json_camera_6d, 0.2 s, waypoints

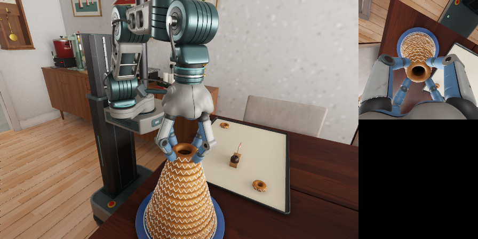R 12 67 428, -4 91 42, 74 -25 62, 59, tips 0 -38 157, 40 0 157, 0 40 157, -39 0 157. Base. Camera 478, 4 -91 -41
{"arm": {"position": [0.012, 0.067, 0.428], "rotation": [-0.667, -0.333, 0.666, 0.744, -0.253, 0.618], "gripper": 0.059, "thumb": [0.000, -0.038, 0.157], "index": [0.040, 0.000, 0.157], "middle": [0.000, 0.040, 0.157], "ring": [-0.039, 0.000, 0.157]}, "base": [0.000, 0.000, 0.000]}

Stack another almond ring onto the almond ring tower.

{"arm": {"position": [0.013, 0.059, 0.424], "rotation": [-0.667, -0.332, 0.667, 0.744, -0.253, 0.618], "gripper": 0.061, "thumb": [0.000, -0.040, 0.157], "index": [0.042, 0.000, 0.157], "middle": [0.000, 0.042, 0.157], "ring": [-0.041, 0.000, 0.157]}, "base": [0.000, 0.000, 0.000]}
